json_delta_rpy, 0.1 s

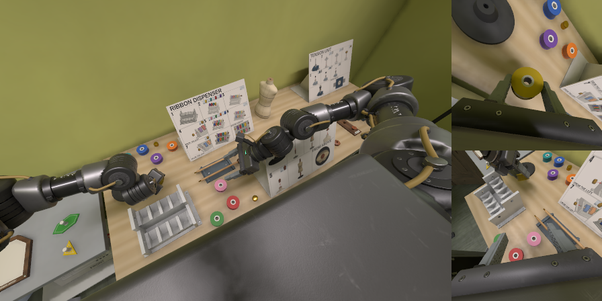R 369 -165 206, 28 66 -70, 92 -39 0, 78. L 495 114 99, 53 -6 -85, 42 -85 32, 57. Base. Camera 115 -32 738, 51 -25 -83, -44 -90 0

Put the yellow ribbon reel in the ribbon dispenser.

{"right": {"position": {"x": -13.5, "y": -1.5, "z": -19.8}, "rotation": {"roll": 0.0, "pitch": 0.1, "yaw": 0.7}}, "left": {"position": {"x": -9.3, "y": -2.8, "z": 5.2}, "rotation": {"roll": -4.4, "pitch": 3.9, "yaw": 3.9}, "grip": 0.42}}
